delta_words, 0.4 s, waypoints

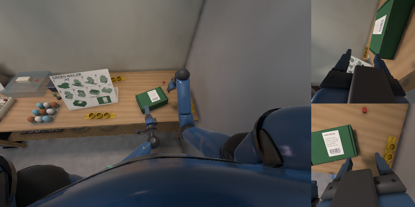R 132 611 511, -7 94 34, 91 -8 40, 70. L -60 646 342, -22 11 97, 4 99 -10, 70. Base. Camera 809, 0 85 53, 100 0 0

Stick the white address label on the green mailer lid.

done
